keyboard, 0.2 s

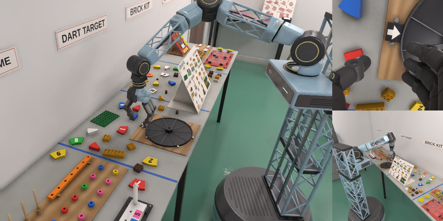R -87 753 1125, 3 100 -1, 97 -3 -25, 57, tips 0 -41 176, 30 39 178, 0 39 178, -30 39 178. Base. Camera 826, 3 53 85, 100 -6 0

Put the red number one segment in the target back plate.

> a44 f5 s11 x1
